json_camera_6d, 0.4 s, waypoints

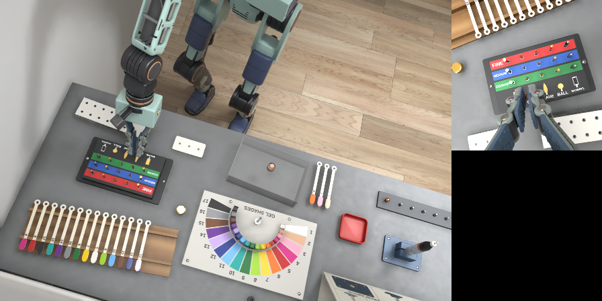R -234 -6 1121, -20 64 75, -96 -29 -1, 7. Base. Camera 1161, 11 -37 -92
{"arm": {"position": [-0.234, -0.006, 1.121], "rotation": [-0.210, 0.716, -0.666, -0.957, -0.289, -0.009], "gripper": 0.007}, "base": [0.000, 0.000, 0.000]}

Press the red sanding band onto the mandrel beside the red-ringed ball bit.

{"arm": {"position": [-0.322, 0.026, 1.101], "rotation": [-0.209, 0.710, -0.672, -0.957, -0.291, -0.011], "gripper": 0.000}, "base": [0.000, 0.000, 0.000]}
